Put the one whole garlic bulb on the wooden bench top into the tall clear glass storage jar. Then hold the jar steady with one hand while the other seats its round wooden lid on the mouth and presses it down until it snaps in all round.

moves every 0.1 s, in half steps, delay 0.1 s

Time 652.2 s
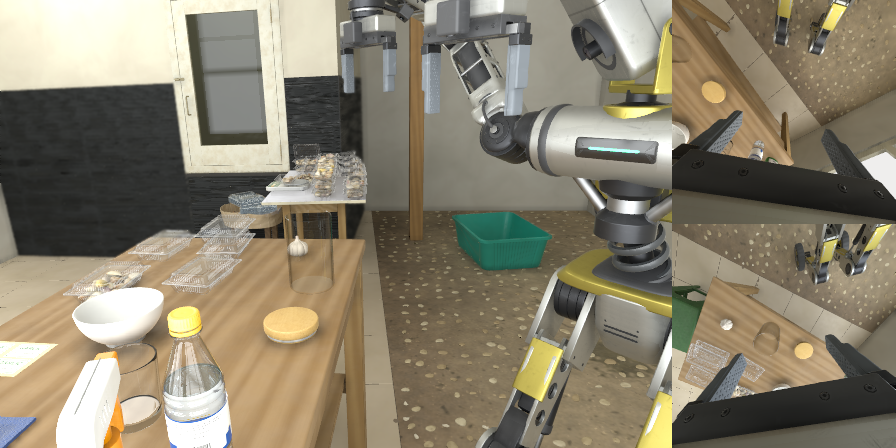C516 R515504488500600500559500419110e569472531 L540510396500600500559500419110e608470376

hold
R500494500 L500494500
R500482500e500482500 L500482500e500482500
R500466500e500464500 L500464500e500464500
R500452500e500454498 L500452500e500456502
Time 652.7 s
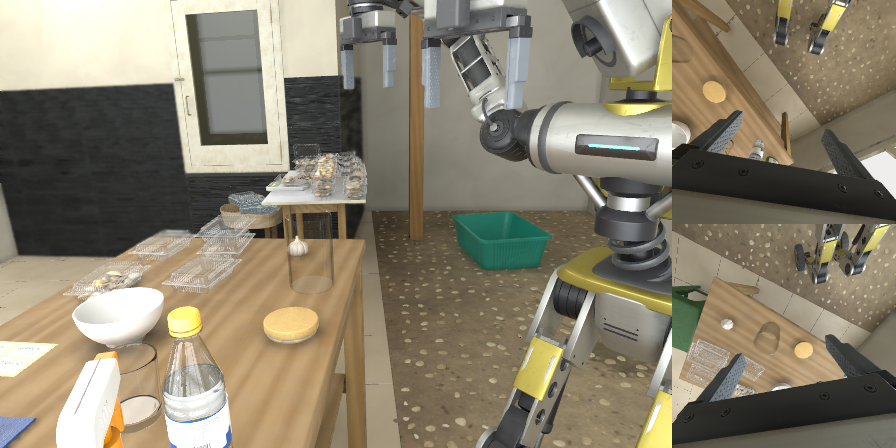C516 R515501488500600500559500419110e569471531 L540507396500600500559500419110e608468376

R500448500e500456496 L500450500e498458502
R500454500e500458498 L500456500e500458500
R500460500e500458502 L500460500e500458500
R500464500e500460504 L500464500e500458498
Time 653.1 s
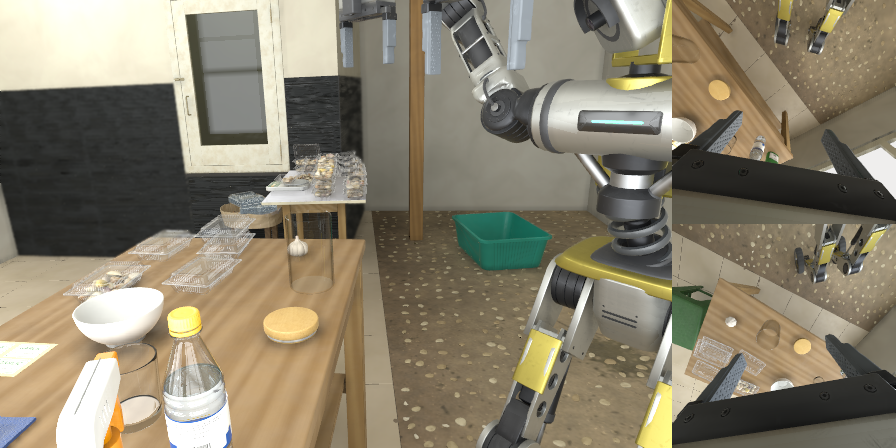C516 R515491488500600500559500419110e569461530 L540497396500600500559500419110e608459376

R500476500e500466506 L500474500e502462496
hold
R500500500
hold
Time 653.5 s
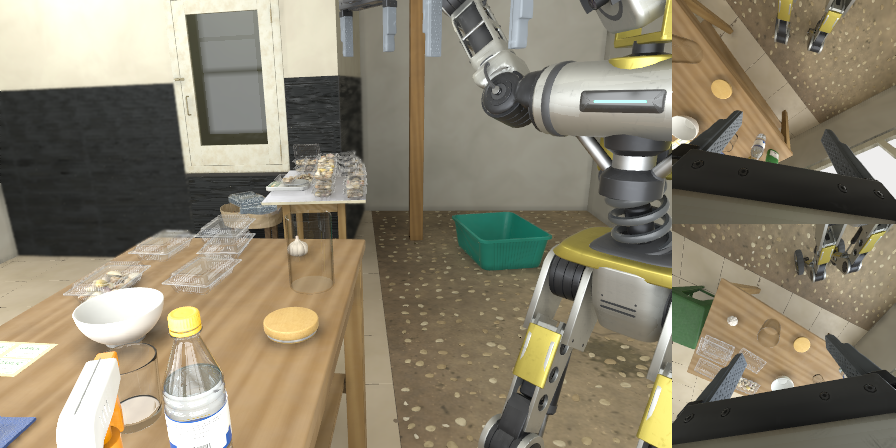C516 R516487488500600500559500419110e569455531 L540493396500600500559500419110e608452376

hold
hold
R492518510e488518514 L494514502508492502500
R483540522e481530526 L486532504516484504500
R469564537 L476552505526474505500
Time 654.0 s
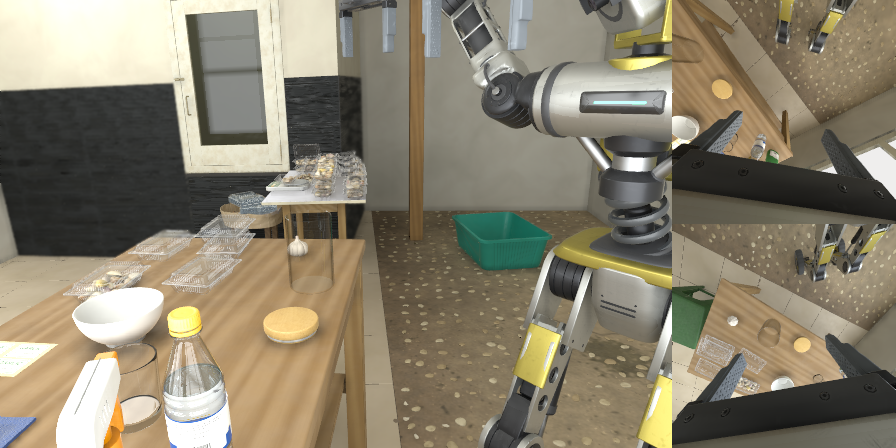C516 R515488489500600500559500419110e568456532 L540494396499600502561502421110e608452375

R461582547 L470564507534466507500
R457594551 L466570507538460509500
R455598555500500500474e485552532 L464572507540458509500
R455598557e489546526 L464572507540460509500e505532448
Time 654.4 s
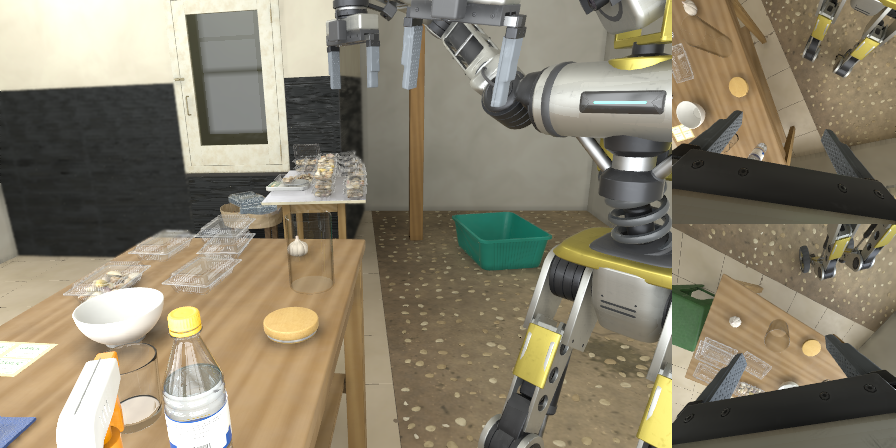C516 R507504498500600500559500419110e563467541 L534507398491597524577522440110e608457364

R457598555e489542522 L464572507540460509500e503534450
R455598555 L462570507540460509500e501540450
R455598555 L462570505540460509500e499546450
R455598555 L460570501540460509500e497552452
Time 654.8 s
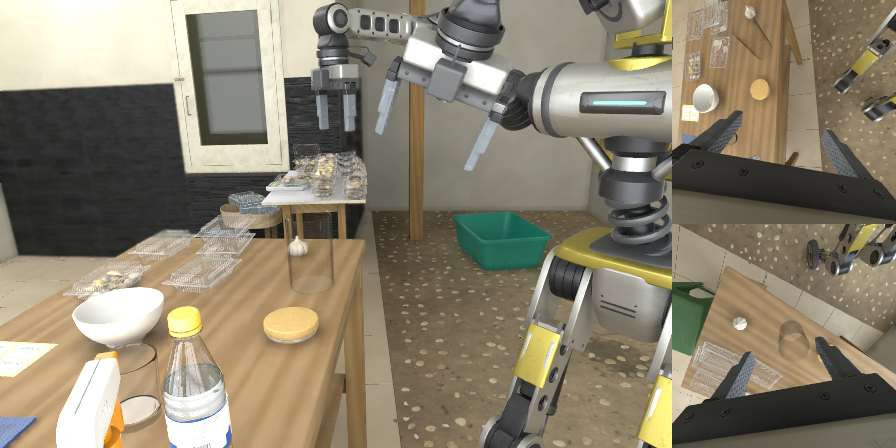C516 R498526511500600499559499419084e561476546 L526522400475585547588540475110e608465353

R455596557 L460570501540458509500
R455598557 L460570501538458509500
R453598557 L462568501538460511500
R455598555 L462568499540460511500
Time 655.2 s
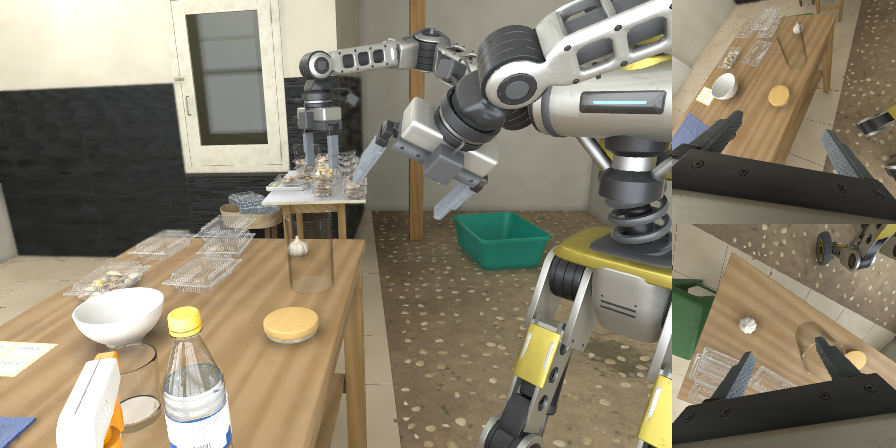C516 R488547523500600499559499419084e556484547 L518538400454567559587546515110e607477344

R455598555 L462568497540458509500
R455598557 L460568497540458509500
R455598557 L462568497540460509500
R455594553 L464568495538460509500
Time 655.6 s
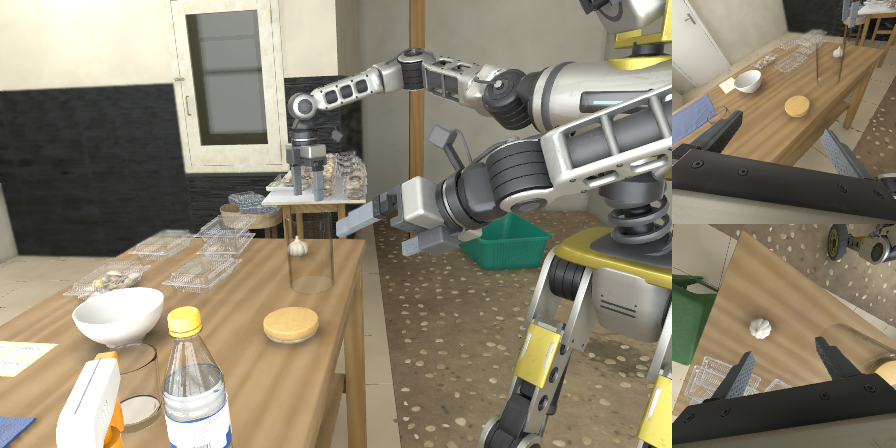C516 R479569535501600499559499419084e547495546 L509553400432545558574541554110e605500336

R459584549 L464566495538460509500
R471564537 L466566497540460509500
R481542524 L470566497540460509500
R490518512 L472562497538460509500
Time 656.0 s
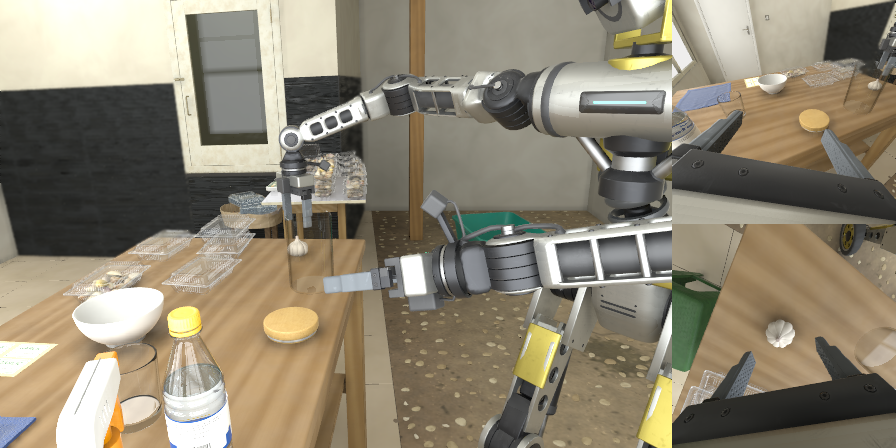C516 R471587545501600499559499419084e539508543 L501567399415525545551525582110e607533338

L476558497536462509500
L484546498528470507500
R500500500 L490532498518480504500
L494514500
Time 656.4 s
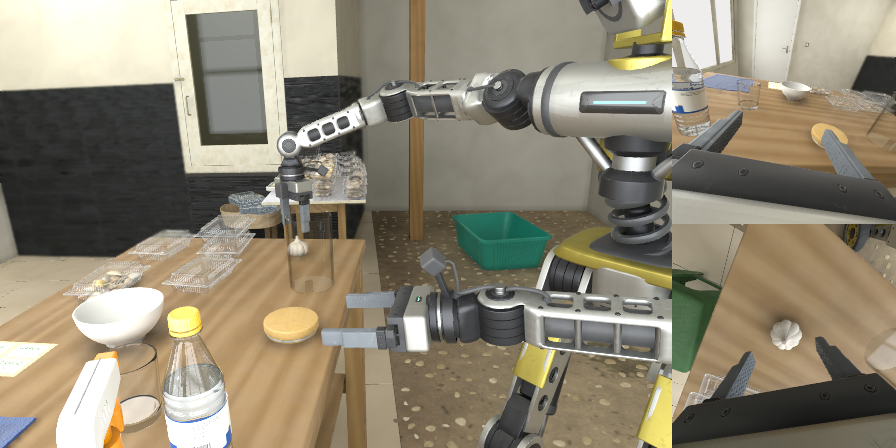C516 R470589546500600500559500419084e538511542 L496579398404511525526504597110e615564356

L498504502504498502500
hold
L500500502
R500502498
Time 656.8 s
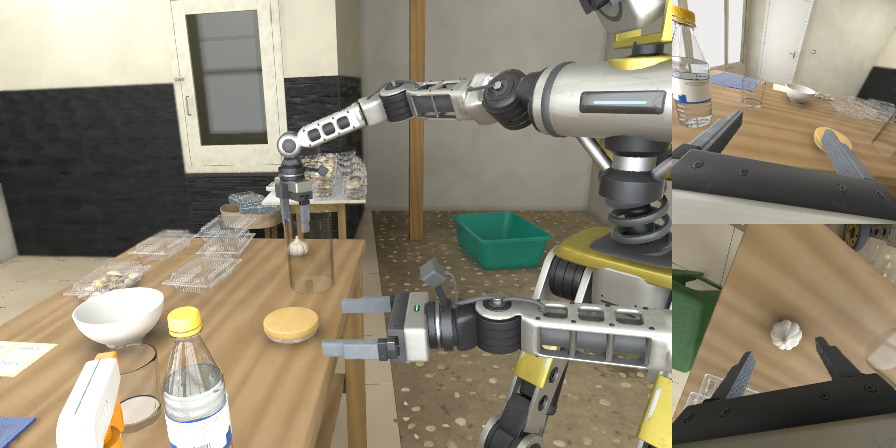C516 R470589546500600500559500419084e538511542 L496581398403509522522500598110e616568361

R502514496
R504528496
R504544496
R500552498
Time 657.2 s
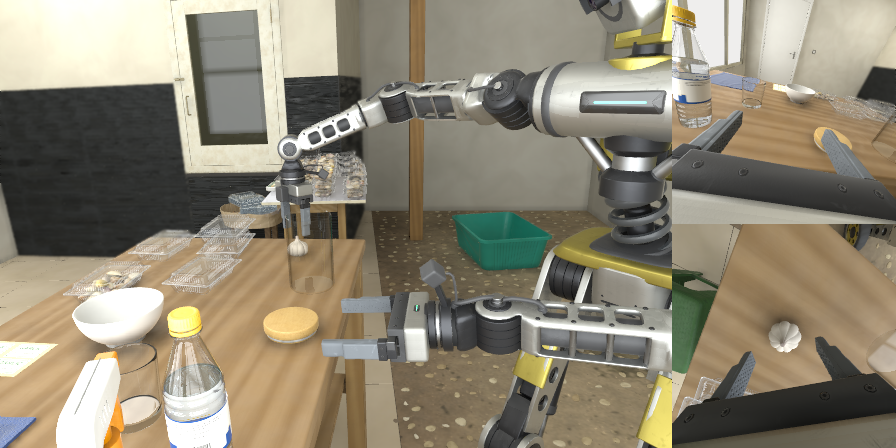C516 R470592546500600500559500419084e538512542 L496581398403509522522500598110e616568361

R500548500
R500536502
R500526500
R500522498
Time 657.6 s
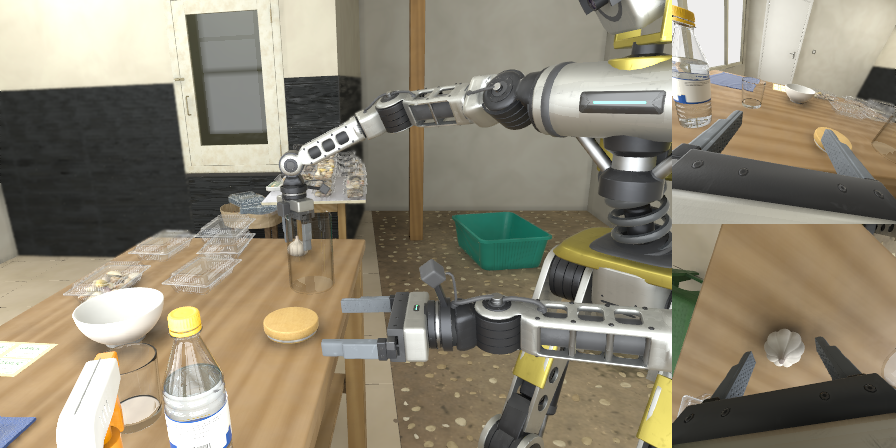C516 R470602546500600500559500419084e536517540 L496581398403509522522500598110e616568361

R500512500
hold
hold
R500500500500500500466
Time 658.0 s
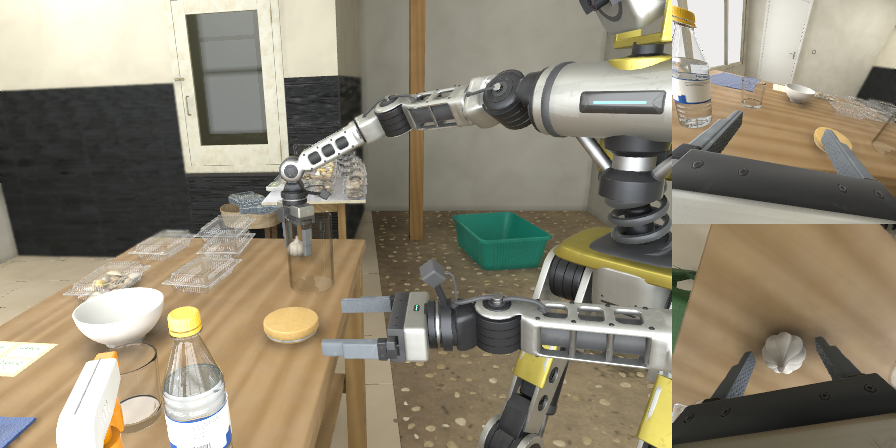C516 R470605546500600500559500419084e535519539 L496581398403509522522500598110e616568361

hold
hold
hold
R500490498
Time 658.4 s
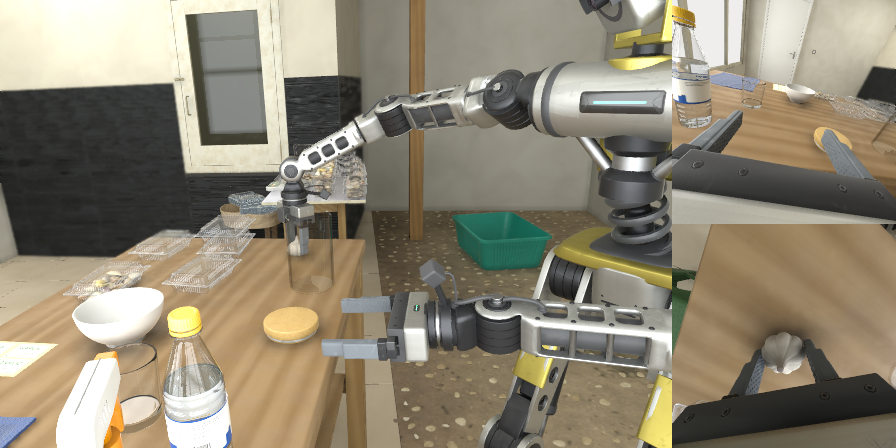C516 R470605546500600500559500419054e535519539 L496581398403509522522500598110e616568361

R502472494
R502444488
R504420484
R504408480
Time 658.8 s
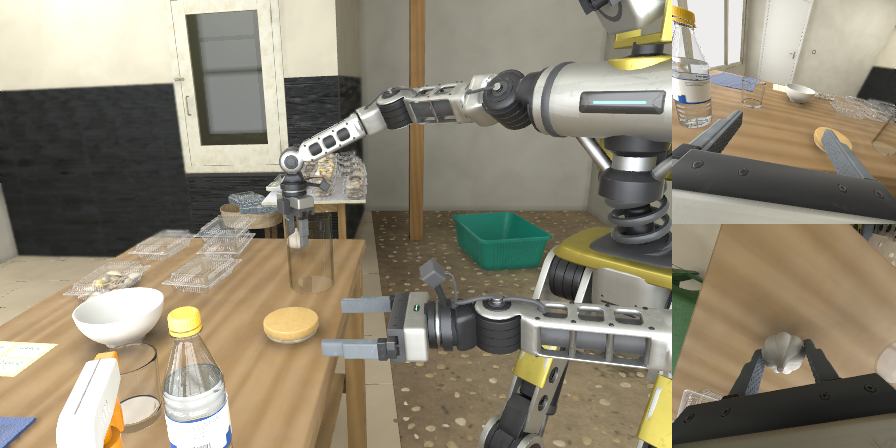C516 R471597544500600500559500419054e537515541 L496581398403509522522500598110e616568361

R505404476
R507404470
R509408464
R511416452
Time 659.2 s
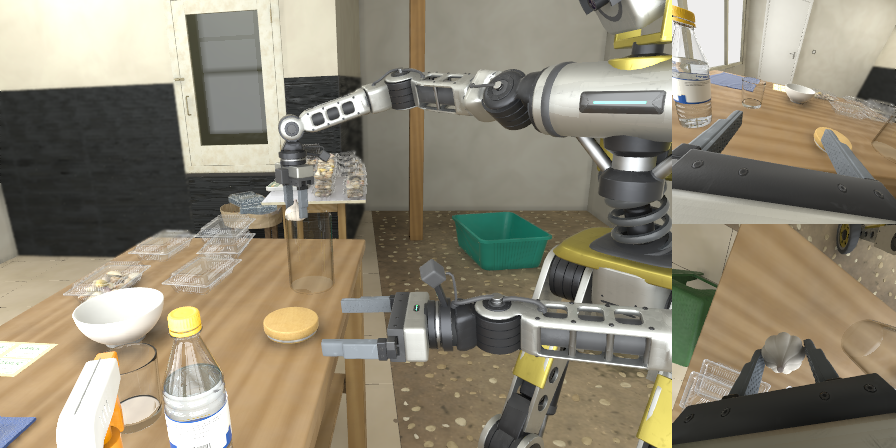C516 R472576538500600500559500419054e541504544 L496581398403509522522500598110e616568361

R514426438
R516440424
R518456414
R520474407
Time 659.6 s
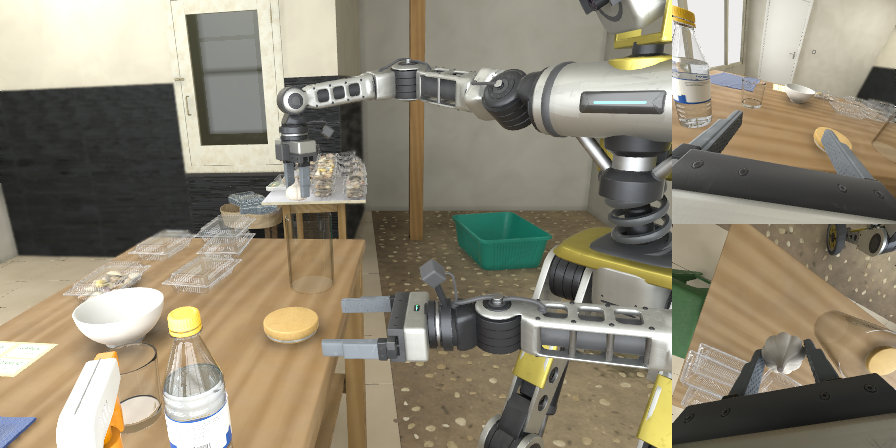C516 R475561524500600500559500419054e544499545 L496581398403509522522500598110e616568361

R522490403
R522498403500500500500
R522502407
R518504422
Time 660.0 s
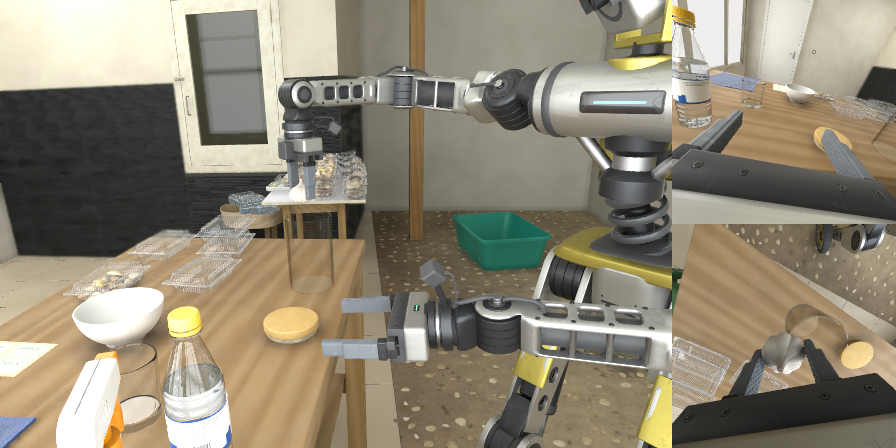C516 R479559503500600500559501419054e540504544 L496581398403509522522500598110e616568361

R513502444
R505502468
R504502486
hold
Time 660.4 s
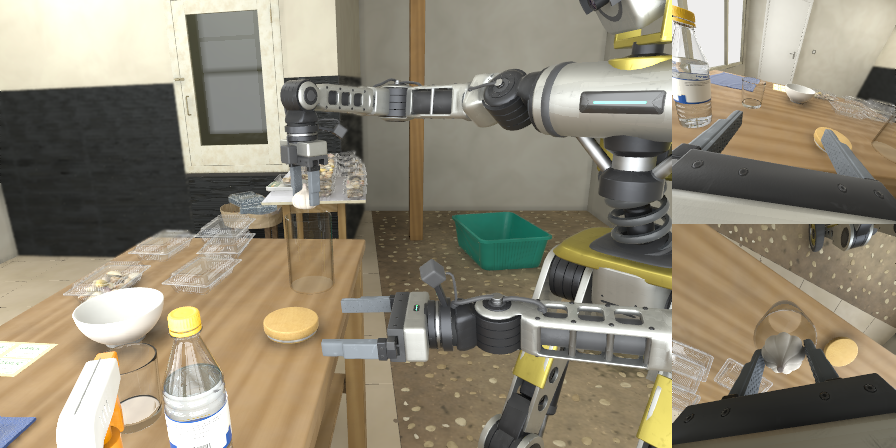C516 R482559493500600500559500419054e536512540 L496581398403509522522500598110e616568361

hold
hold
R502518502
R504536504
R504550502
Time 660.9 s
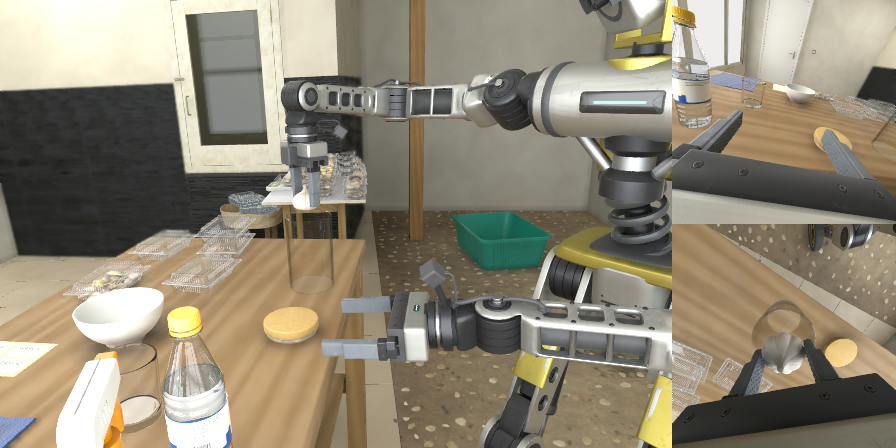C516 R482561493500600500559500419054e536512540 L496581398403509522522500598110e616568361

R502554500
R500558500
R500556500
R500554500
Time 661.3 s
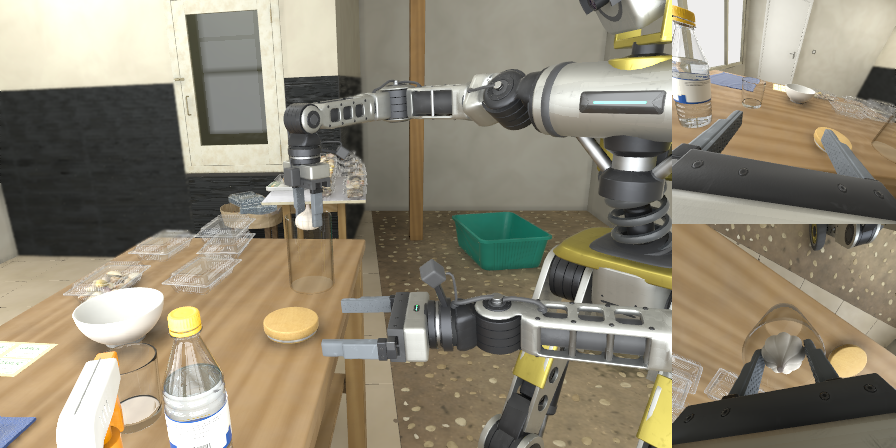C516 R482572493500600500559500419054e536512541 L496581398403509522522500598110e616568361

R500552500
R500542500
R500528500
R500514500
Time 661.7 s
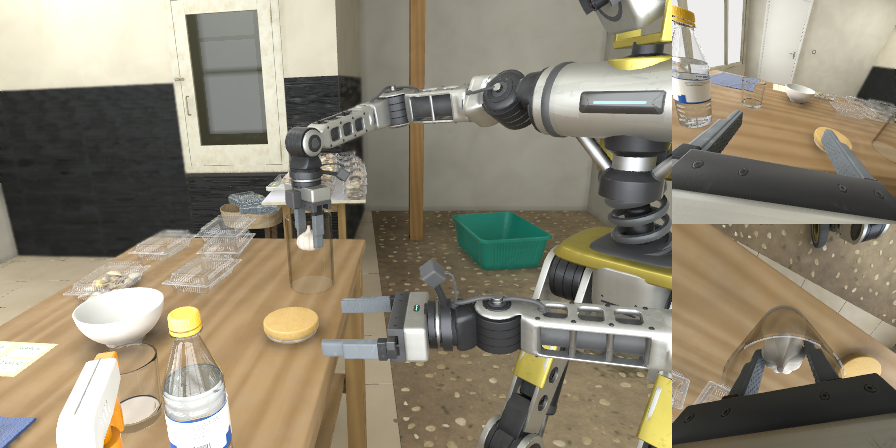C516 R482583493500600500559500419054e536515540 L496581398403509522522500598110e616568361

R500504500500500500510
R500500500500500500504
R500498500
hold
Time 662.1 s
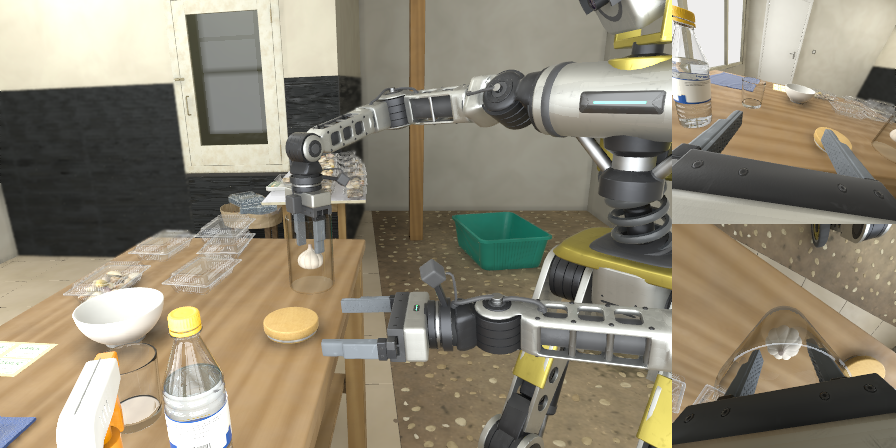C516 R482585493500600500559500419058e535515540 L496581398403509522522500598110e616568361

R500496500
R500484500
R500466500
R500446500
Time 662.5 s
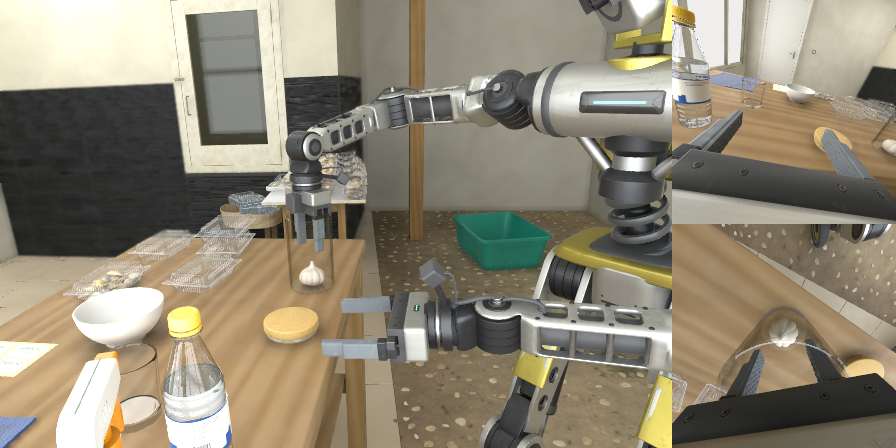C516 R482584493500600500559500419058e536515540 L496581398403509522522500598110e616568361

R500432500
R500426500
R500430500
R500446500
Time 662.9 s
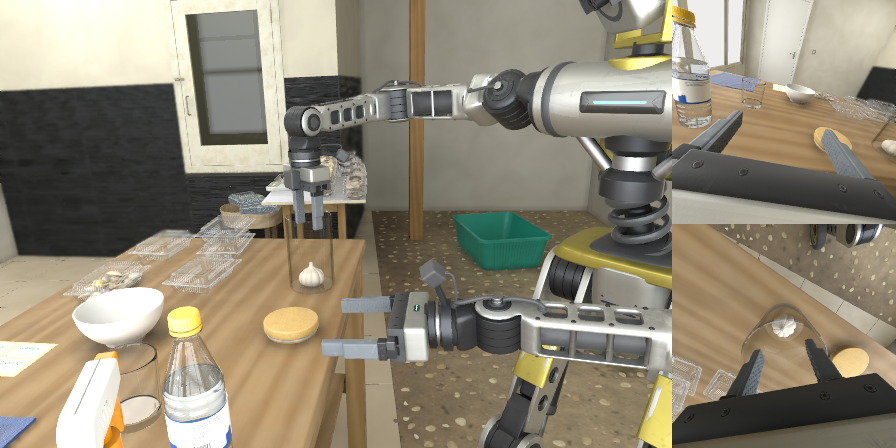C516 R482570493500600500559500419058e536511541 L496581398403509522522500598110e616568361

R500464500
R500482500
hold
hold
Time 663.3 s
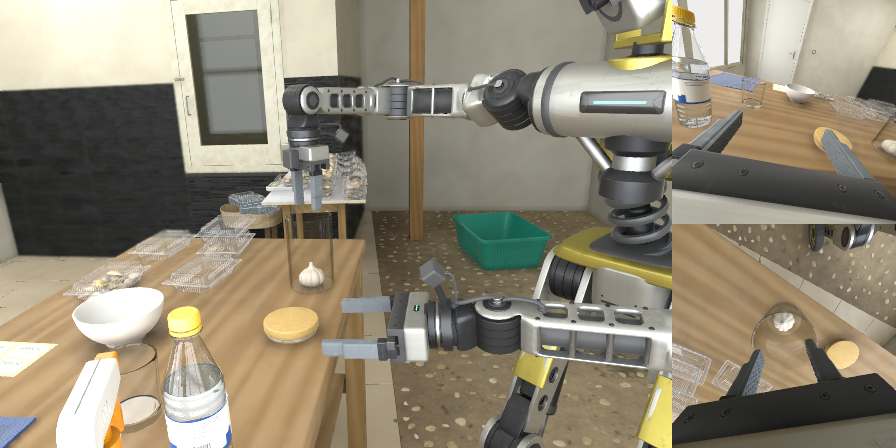C516 R482561493500600500559500419058e536511541 L496581398403509522522500598110e616568361

hold
R500500500500500500540
R500500500500500500540
R500500500500500500540
R500500500500500500513
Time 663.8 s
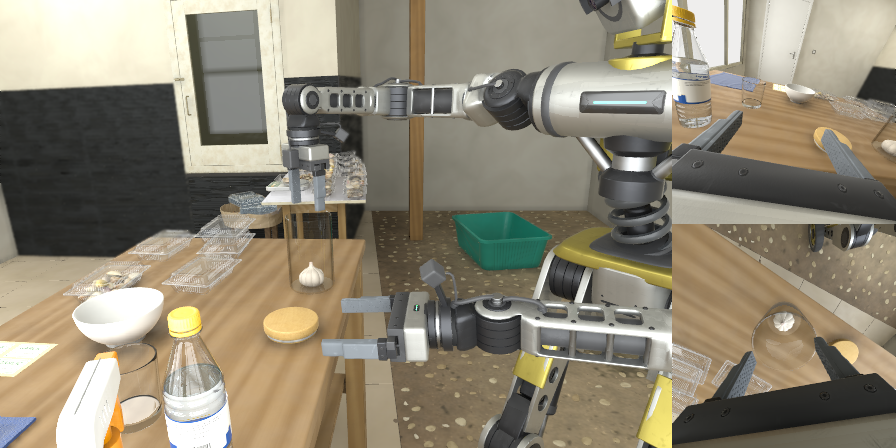C516 R482561493500600500559500419097e536511541 L496581398403509522522500598110e616568361

hold
hold
R500510500
R500528500
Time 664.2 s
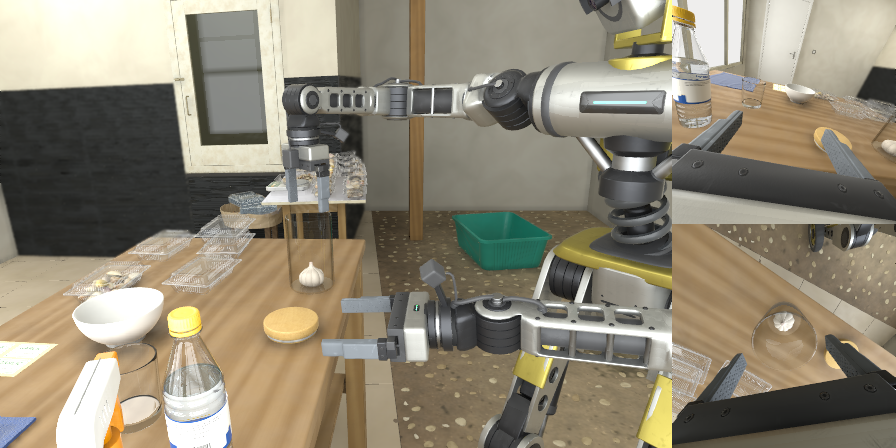C516 R482561493500600500559500419110e536511541 L496581398403509522522500598110e616568361

R500544500
R500552500
R500550500
R500540500
